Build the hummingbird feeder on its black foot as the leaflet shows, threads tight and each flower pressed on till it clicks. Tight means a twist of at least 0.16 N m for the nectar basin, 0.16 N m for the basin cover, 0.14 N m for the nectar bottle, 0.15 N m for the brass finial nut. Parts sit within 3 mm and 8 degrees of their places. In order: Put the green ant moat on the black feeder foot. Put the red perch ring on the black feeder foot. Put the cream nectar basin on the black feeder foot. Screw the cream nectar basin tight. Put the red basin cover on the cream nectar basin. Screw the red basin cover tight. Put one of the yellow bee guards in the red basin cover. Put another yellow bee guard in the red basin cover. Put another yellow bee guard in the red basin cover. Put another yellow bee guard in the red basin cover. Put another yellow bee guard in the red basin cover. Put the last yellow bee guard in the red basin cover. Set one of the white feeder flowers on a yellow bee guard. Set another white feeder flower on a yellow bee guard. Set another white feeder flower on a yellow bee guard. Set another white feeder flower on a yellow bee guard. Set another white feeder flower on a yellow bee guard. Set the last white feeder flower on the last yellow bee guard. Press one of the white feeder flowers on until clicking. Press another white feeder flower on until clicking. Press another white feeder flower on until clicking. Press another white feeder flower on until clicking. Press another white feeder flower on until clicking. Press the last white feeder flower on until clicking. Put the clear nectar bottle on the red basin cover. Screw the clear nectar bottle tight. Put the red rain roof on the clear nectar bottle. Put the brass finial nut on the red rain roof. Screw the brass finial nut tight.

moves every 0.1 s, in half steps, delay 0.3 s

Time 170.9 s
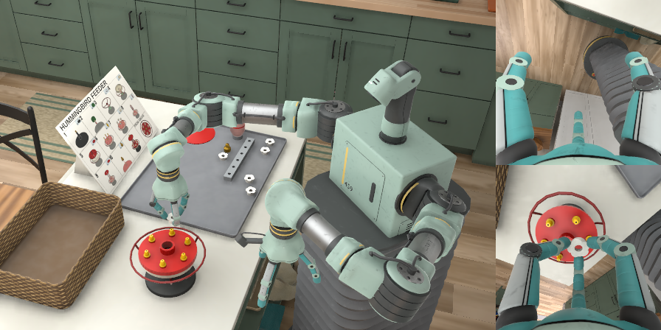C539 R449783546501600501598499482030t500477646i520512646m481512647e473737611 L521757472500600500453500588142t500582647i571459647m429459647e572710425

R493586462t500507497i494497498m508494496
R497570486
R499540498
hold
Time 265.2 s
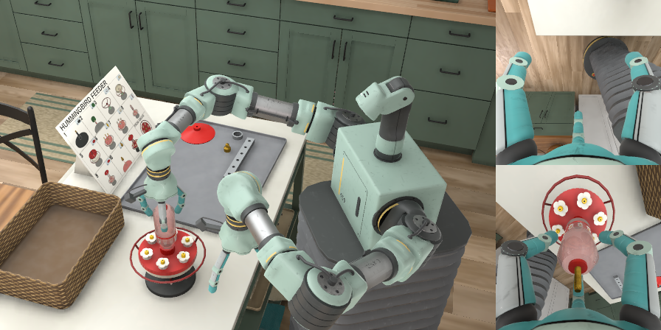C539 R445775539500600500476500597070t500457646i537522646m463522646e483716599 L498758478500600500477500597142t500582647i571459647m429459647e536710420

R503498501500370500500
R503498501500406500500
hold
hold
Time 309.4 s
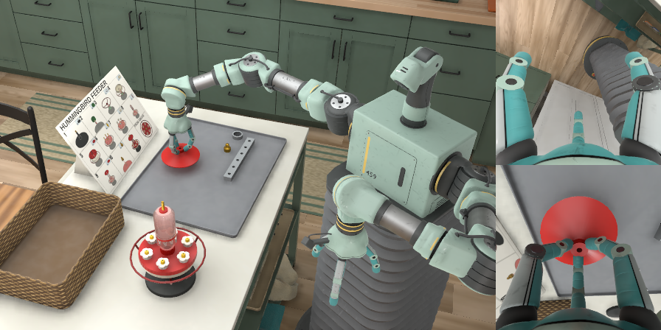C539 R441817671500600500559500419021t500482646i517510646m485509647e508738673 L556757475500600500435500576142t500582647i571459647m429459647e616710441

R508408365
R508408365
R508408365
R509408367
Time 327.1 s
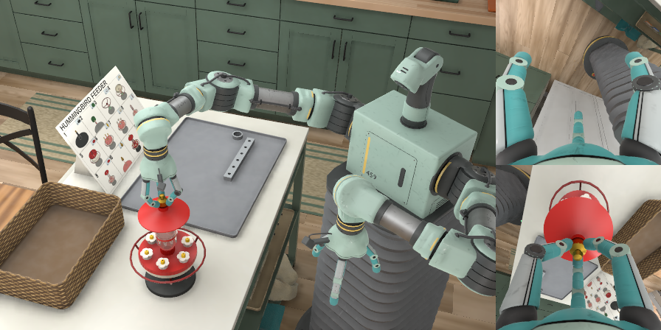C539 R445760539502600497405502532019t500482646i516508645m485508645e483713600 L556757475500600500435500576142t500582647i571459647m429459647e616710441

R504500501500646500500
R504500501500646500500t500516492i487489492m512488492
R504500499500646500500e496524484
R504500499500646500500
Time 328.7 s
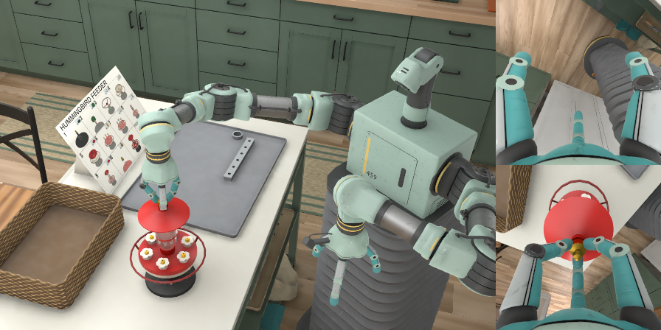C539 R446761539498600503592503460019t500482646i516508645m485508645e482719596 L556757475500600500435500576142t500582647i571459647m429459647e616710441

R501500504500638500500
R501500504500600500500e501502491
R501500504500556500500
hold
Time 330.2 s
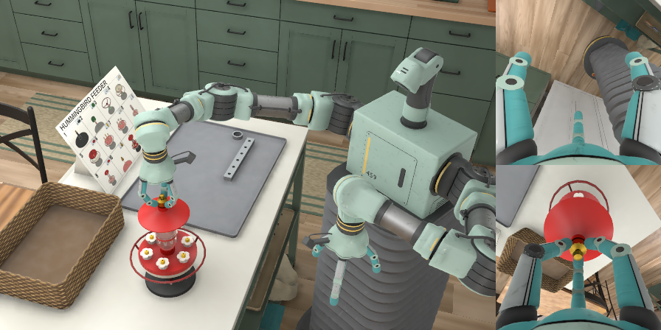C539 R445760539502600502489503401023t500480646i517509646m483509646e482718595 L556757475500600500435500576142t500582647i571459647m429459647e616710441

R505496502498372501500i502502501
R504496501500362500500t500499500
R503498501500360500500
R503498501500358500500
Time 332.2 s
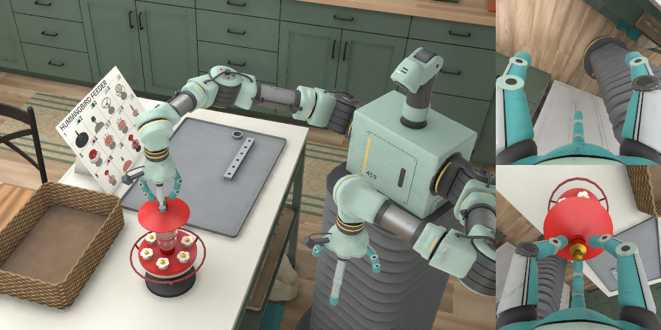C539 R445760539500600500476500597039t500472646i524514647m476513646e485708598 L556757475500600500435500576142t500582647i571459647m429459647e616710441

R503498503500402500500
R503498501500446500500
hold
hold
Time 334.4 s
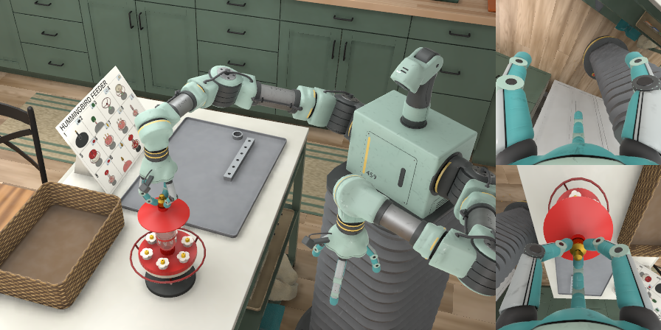C539 R445760539500600500436500577019t500482646i515509645m485509645e485708598 L556757476500600500435500576142t500582647i571459647m429459647e616710441

R503498501501646502500
R503498501500646500500
R503498501500646500500
R503498501500646500500
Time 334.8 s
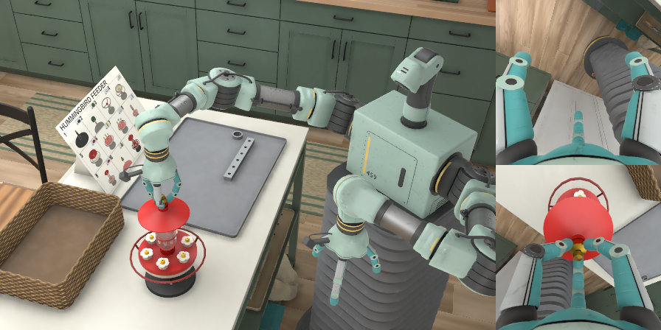C539 R446760539500600500513500599019t500482646i515509645m485509645e484709598 L556757475500600500435500576142t500582647i571459647m429459647e616710441

R503498501500646500500
R503498501500646500500
R503498501500646500500
R503498501500646500500
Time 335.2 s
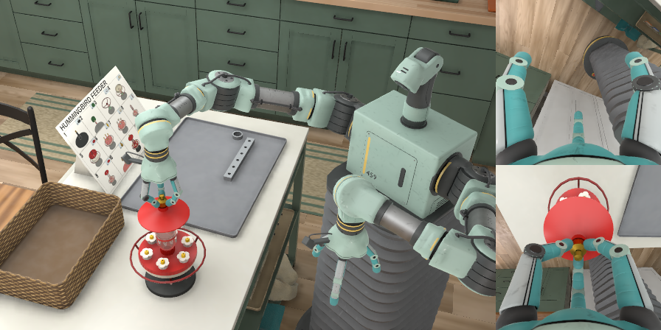C539 R446760539500600500582500558019t500482646i515509645m485509645e484711598 L556757475500600500435500576142t500582647i571459647m429459647e616710441

R503498503500646500500
R503498501500644500500
R503498501502644499500
R503500501502646499500
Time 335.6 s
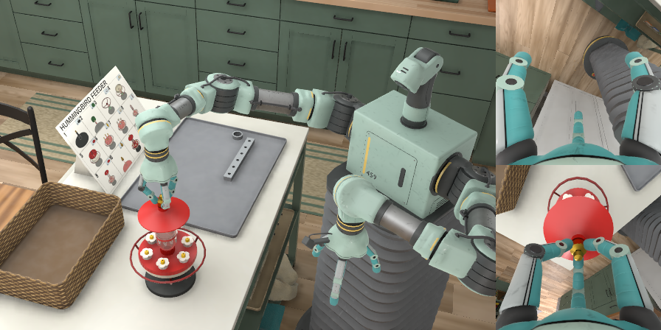C539 R446760539500600500598500479019t500482646i515509645m485509645e483713598 L556757475500600500435500576142t500582647i571459647m429459647e616710441

R503498501502646499500
R503498503501646502500e495526487
R503498503500620500500
R503498503500578500500t500513494i483489489m516491491
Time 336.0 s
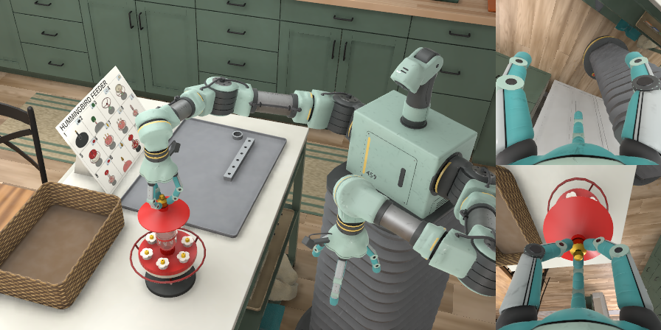C539 R445761539500600500551500414019t500482646i515509645m485509645e482716598 L556757475500600500435500576142t500582647i571459647m429459647e616710441

hold
hold
hold
hold
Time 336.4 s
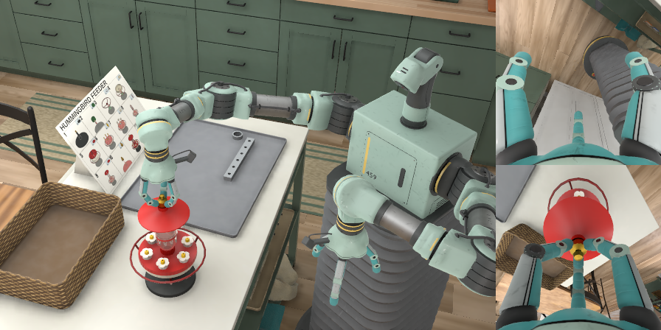C539 R445761539500600500491500400019t500482646i515509645m485509645e482719598 L556757475500600500435500576142t500582647i571459647m429459647e616710441

Rt500510496i487492493m513493494
R503496501t500503499i495497498m504498498
Rt500499500i501500500m499500500
R503494501500498500500t500498500i502501500m498501500
R505496502500488500500t500497500i502501500m497501500
R505498502500472500500t500496500i503502500m497502500
R504498501500436500500t500494500i506503500m494503500
R504498501500400500500t500495500m495503501
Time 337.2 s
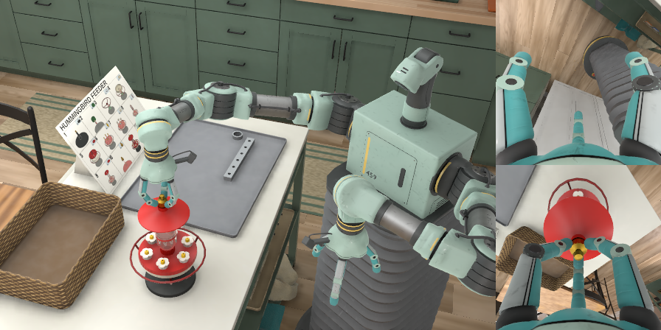C539 R445760539500600500489500401023t500480646i517510646m484510646e482719597 L556757475500600500435500576142t500582647i571459647m429459647e616710441

R503498501498374501500t500496500
R504496501498362501500m498501501
R503496501498358501500
R503496501500358500500
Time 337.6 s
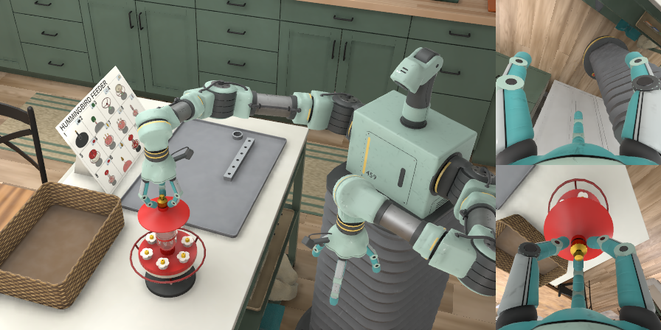C539 R445760539500600500518500402034t500475646i522512646m479512646e482718598 L556757476500600500435500576142t500582647i571459647m429459647e616710441

R503498501500358500500
R504498501500358500500
R504498501500358500500
R504496501500358500500
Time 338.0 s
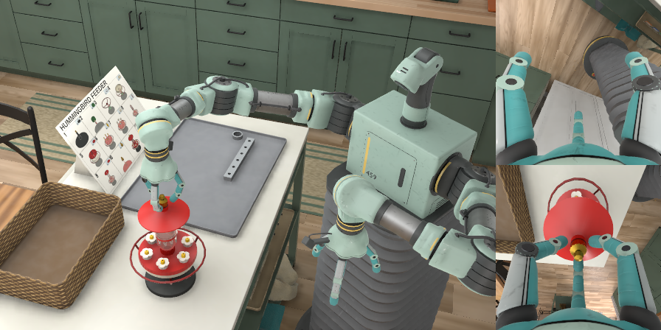C539 R445760539500600500582500443038t500473646i524513646m477513647e483715598 L556757475500600500435500576142t500582647i571459647m429459647e616710441

R503496501500358500500
R503496501498358501500
R503496501498358501500
R504498501498358501500
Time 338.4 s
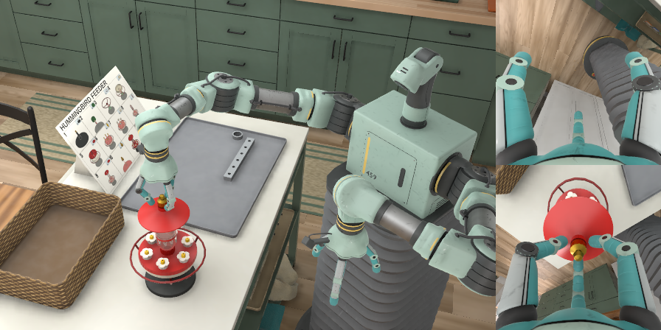C539 R446761539501600500598499520038t500473646i524513646m477513647e483712598 L556757475500600500435500576142t500582647i571459647m429459647e616710441

R504496501500358500500
R504496501500358500500
R503498501500358500500
R503498501500358500500
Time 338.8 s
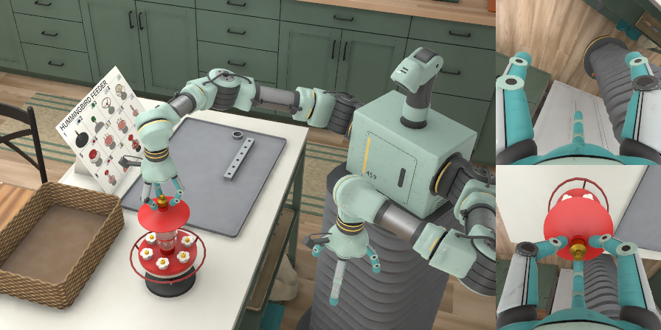C539 R445760539500600500553500585038t500473646i524513646m477513647e484710598 L556757475500600500435500576142t500582647i571459647m429459647e616710441

R503498501498358501500
R505496502500358500500
R505496502500358500500
R503496503500364500500
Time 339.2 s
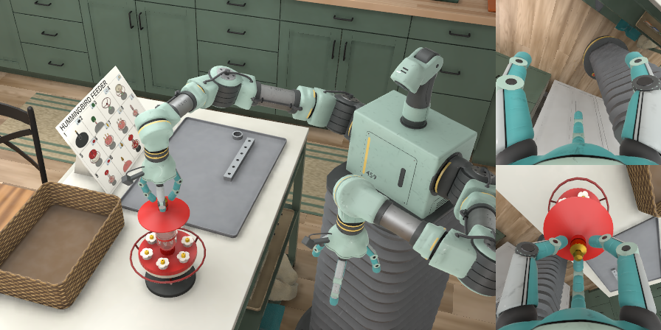C539 R445761539500600500476500597038t500473646i524513646m477513647e485708598 L556757475500600500435500576142t500582647i571459647m429459647e616710441

R503498501500402500500
R503498501500446500500
hold
hold
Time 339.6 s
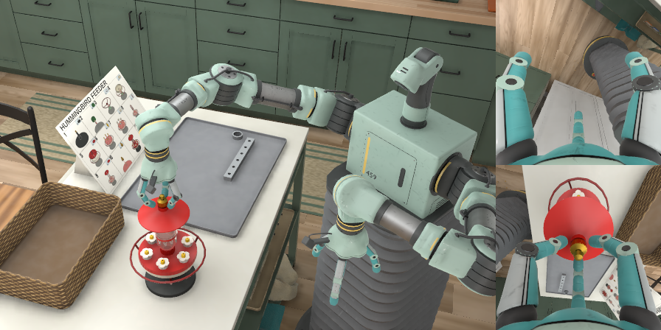C539 R446760539500600500413500550038t500473646i524513646m477513647e485706598 L556757475500600500435500576142t500582647i571459647m429459647e616710441

hold
hold
Rt500507500i494497500m507496500
Rt500511500i491495500m509495500
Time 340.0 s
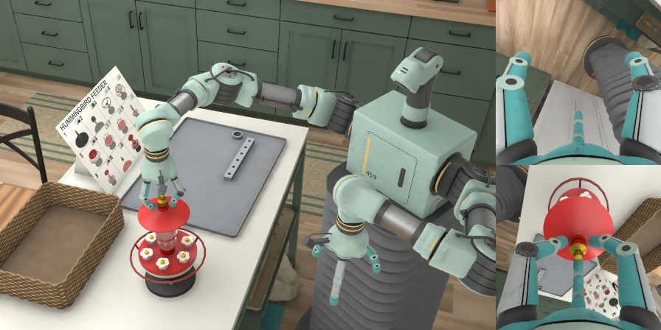C539 R445760539500600500404500528038t500473646i524513646m477513647e485706598 L556757475500600500435500576142t500582647i571459647m429459647e616710441

Rt500506501i495498501m504498500
Rt500504499i494497498m506496497
Rt500508496i489494494m512493494
Rt500512494i485491491m516491491
R503496501500524500500
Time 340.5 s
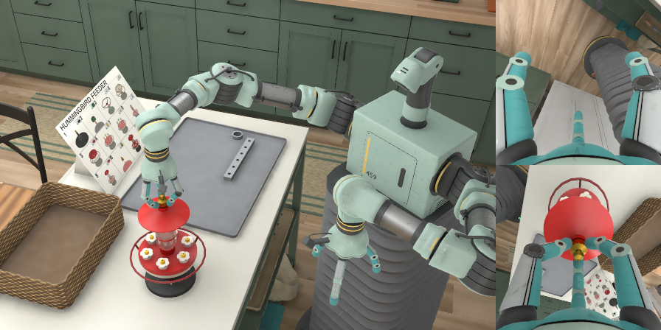C539 R446760539500600500404500528024t500480647i518510647m483510647e485706598 L556757475500600500435500576142t500582647i571459647m429459647e616710441

R503498501500568500500t500512494i485492492m515492492
R503498501500610500500e495520493
R503498501500634500500m515491492
R503498501500644500500t500513494i483492492m516490491
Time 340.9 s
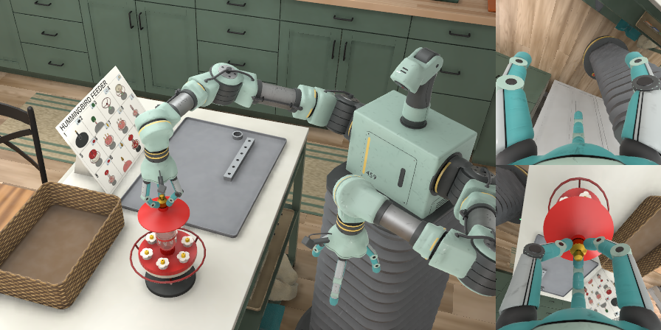C539 R445761539500600500406500534020t500481646i516508645m485509645e485706598 L556757475500600500435500576142t500582647i571459647m429459647e616710441

R503498501501646502500i483492491m516489491
R503498501501646502500
R503498501501646502500
R503498501500646500500
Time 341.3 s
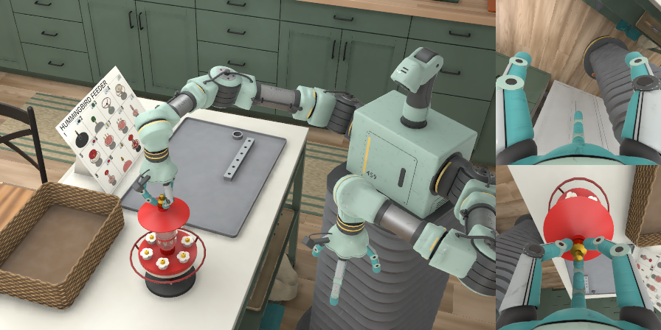C539 R445761539501600500453500588019t500482645i516508645m485509645e484708598 L556757475500600500435500576142t500582647i571459647m429459647e616710441

R503498501500646500500
R503498501500646500500
R503498501500646500500
R503498501500644500500
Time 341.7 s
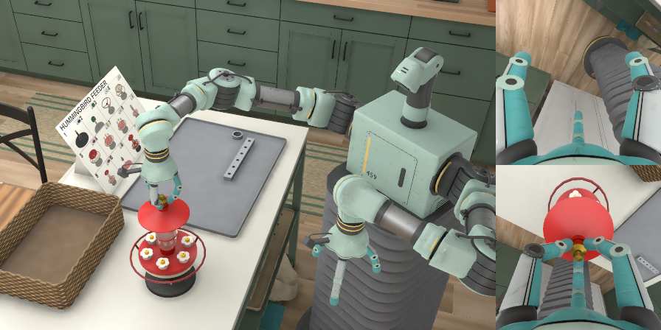C539 R446761539500600500533500594019t500482645i516508645m485509645e484710598 L556757475500600500435500576142t500582647i571459647m429459647e616710441

R503498503501644502500
R503498503501646502500
R503498501500646500500
R503498501500646500500
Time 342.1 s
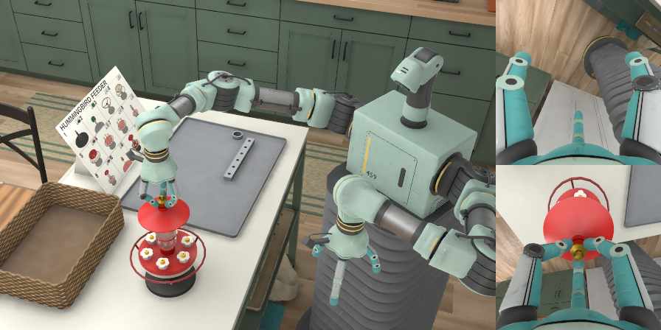C539 R445761539500600500592500540019t500482645i516508645m485509645e483712598 L556757475500600500435500576142t500582647i571459647m429459647e616710441

R503498501500646500500
R503498501500646500500i483493491m517489490
R503498501500646500500
R503498501500646500500e497524486
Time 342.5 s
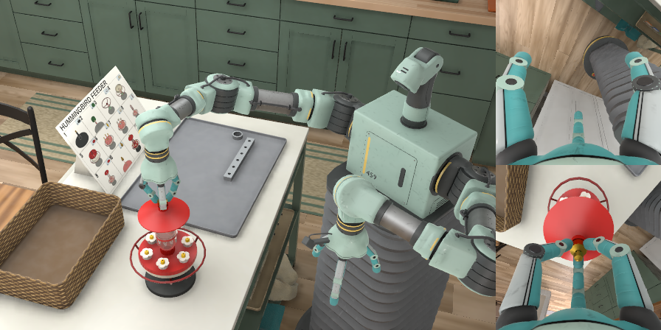C539 R445761539500600500591500460019t500482645i516508645m485509645e483714599 L556757475500600500435500576142t500582647i571459647m429459647e616710441

R505498502500646500500
R504498501500620500500
R503498501500576500500
R503498501
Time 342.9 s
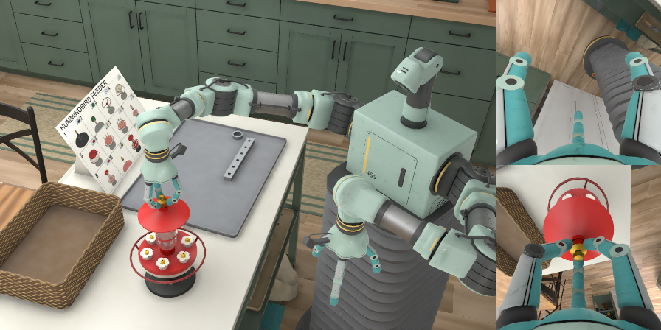C539 R445761539500600500532500405019t500482645i516508645m485509645e482716598 L556757475500600500435500576142t500582647i571459647m429459647e616710441

hold
hold
hold
Rt500509496i487494494m513491493
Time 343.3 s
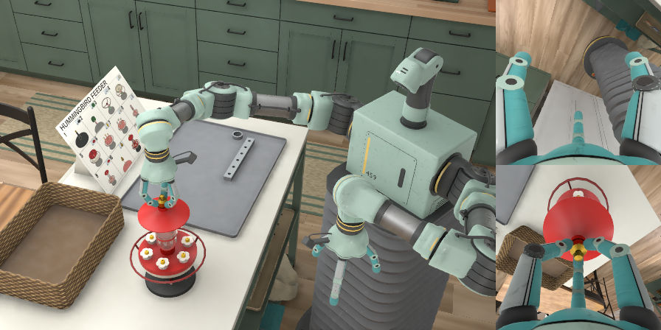C539 R445761539500600500489500401019t500482645i515509645m485508645e482719598 L556757475500600500435500576142t500582647i571459647m429459647e616710441

R503496501t500503499i496498498m505497498
R503494501t500499500i501500500m499500500
Rt500498500i502501500m498501500
R504496501500490500500t500497500i502502500m497502500
R503496501500474500500t500496500i503502500m497502500
R503496501500436500500t500494500i505503500m494504500
R503496501500400500500
R504496501500372500500i504502501m495502501
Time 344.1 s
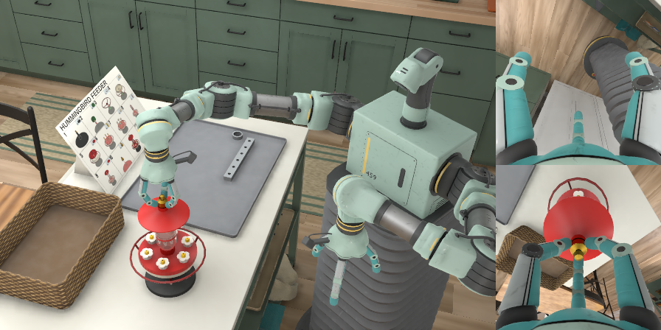C539 R445761539500600500492500400025t500479646i518510646m483510646e482719598 L556757475500600500435500576142t500582647i571459647m429459647e616710441

R504496501500362500500t500498501i502502501m497501501
R504498501500358500500
R503498501500358500500
R503498501500358500500
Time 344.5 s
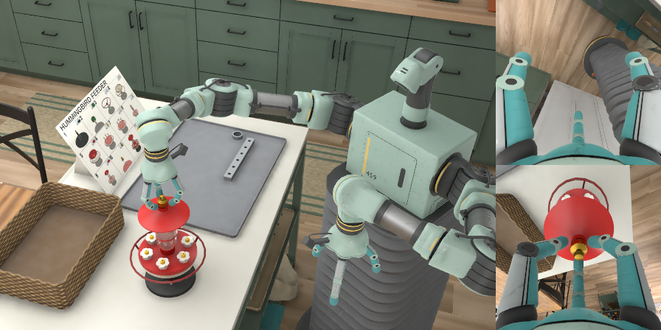C539 R445761539500600500545500411037t500473646i523513646m477513646e482717598 L556757475500600500435500576142t500582647i571459647m429459647e616710441

R503498501500358500500
R504496501500358500500
R504496501500358500500
R505496502498358501500
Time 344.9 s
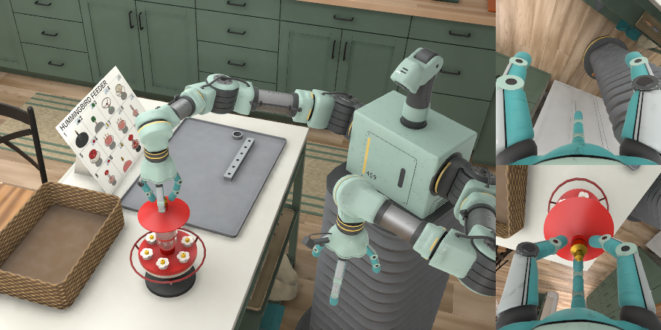C539 R445761539500600500596500470039t500472647i523514647m476513647e483714598 L556757475500600500435500576142t500582647i571459647m429459647e616710441

R503496501498358501500
R503498503500358500500
R503498501500358500500
R503496501500358500500
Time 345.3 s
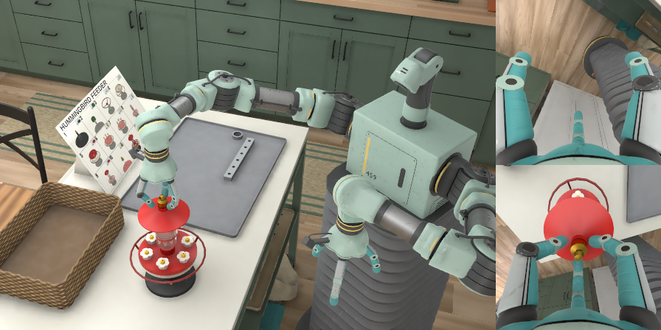C539 R446761539500600500587500548039t500472647i523514647m476513647e484711598 L556757475500600500435500576142t500582647i571459647m429459647e616710441

R504496501500358500500
R504496501500358500500
R504498501500358500500
R503498501500358500500
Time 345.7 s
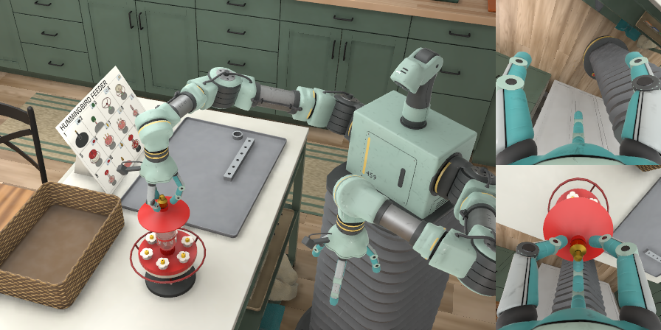C539 R445761539500600500526500597039t500472647i523514647m476513647e484709598 L556757475500600500435500576142t500582647i571459647m429459647e616710441

R503498501500358500500
R503496501500358500500
R503496501500366500500
R503496503500402500500
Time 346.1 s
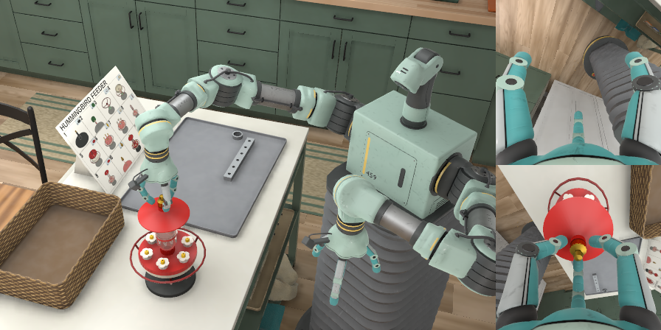C539 R445761539500600500448500585039t500472647i523514647m476513647e485707598 L556757475500600500435500576142t500582647i571459647m429459647e616710441

hold
hold
hold
R504498501
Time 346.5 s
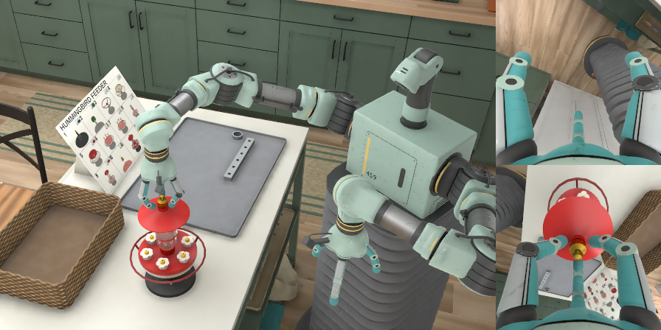C539 R445761539500600500406500533039t500472647i523514647m476513647e485706598 L556757475500600500435500576142t500582647i571459647m429459647e616710441

hold
Rt500509500i493496500m508496500
Rt500503499i497498499m503499499
Rt500508497i491494496m510495496
Rt500506500i496497500m505497500
Rt500503501i498499501m502498501
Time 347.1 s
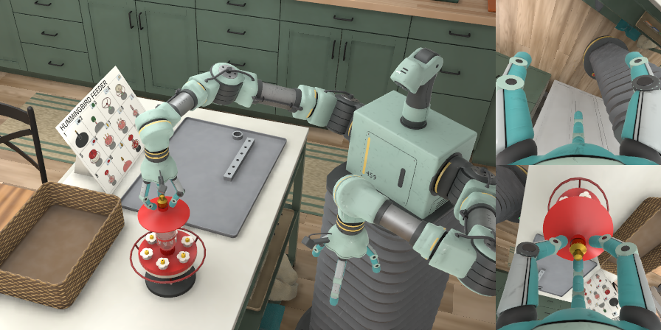C539 R445761539500600500404500529037t500474647i523513647m477513647e485706598 L556757475500600500435500576142t500582647i571459647m429459647e616710441

Rt500498501i502501501m498501501
Rt500503497i493496496m506497496
Rt500509494i487493492m513493492
Rt500515493i481489490m519489490
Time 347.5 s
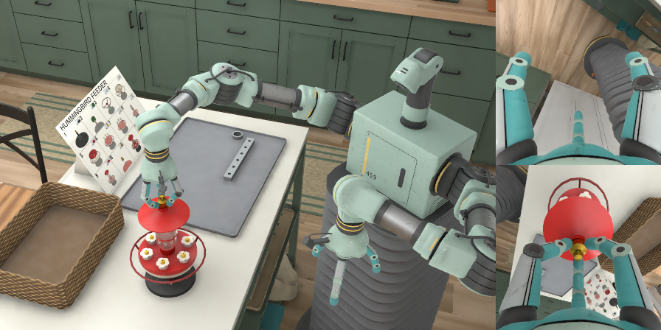C539 R445761539500600500404500529023t500481647i517510646m483510646e485706598 L556757475500600500435500576142t500582647i571459647m429459647e616710441

Rm517490491
R503496501498524501500t500513495
R503496501500568500500e497516491
R503498501500610500500i483491491
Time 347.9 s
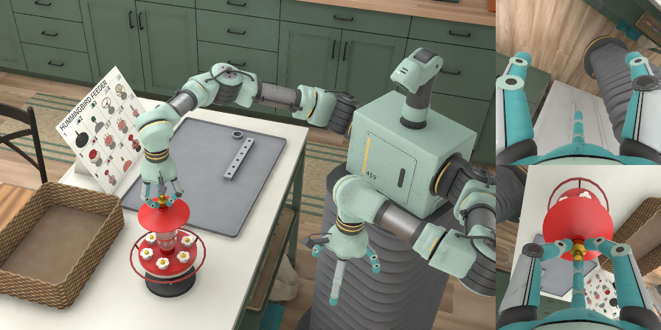C539 R445761539500600500404500529019t500482645i515509645m485509645e485706598 L556757475500600500435500576142t500582647i571459647m429459647e616710441

R503498501500634500500
R504498501500642500500
R504498501500644500500
R504498501500646500500
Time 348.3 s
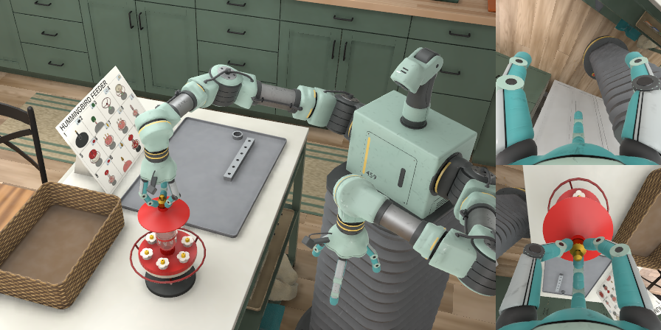C539 R445761539500600500422500563019t500482645i515508645m485509645e485707598 L556757476500600500435500576142t500582647i571459647m429459647e616710441

R503498501500646500500
R503498501500646500500
R503498501500646500500
R503498501500646500500
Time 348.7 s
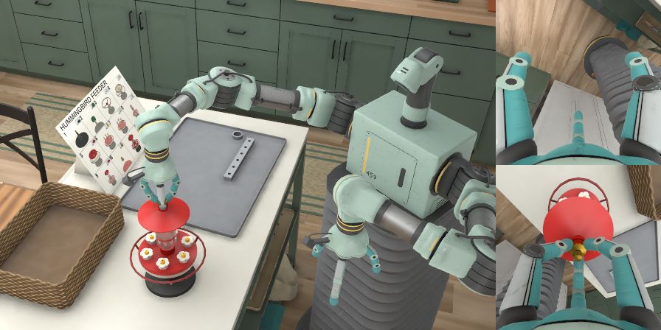C539 R445761539500600500493500600019t500482645i515509645m485509645e484709598 L556757475500600500435500576142t500582647i571459647m429459647e616710441

R503498501500646500500
R503498501500646500500
R503498501500646500500
R503498501500646500500
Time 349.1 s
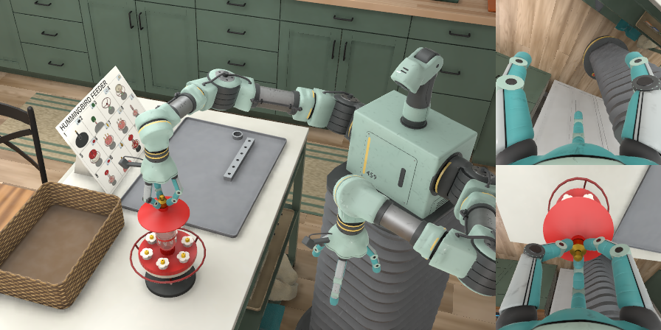C539 R445761539500600500568500573019t500482645i515509645m485509645e484711599 L556757475500600500435500576142t500582647i571459647m429459647e616710441

R503498501500646500500
R503498501500646500500
R503498501500644500500
R503498501500644500500e495524487
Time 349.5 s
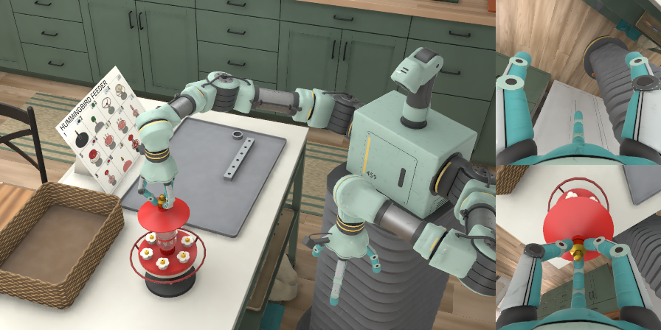C539 R446761539500600500600500499019t500482645i515509645m485509645e483712599 L556757475500600500435500576142t500582647i571459647m429459647e616710441

R503498501500646500500
R503498501500646500500
R503498501500646500500
R503498501500620500500m516489490
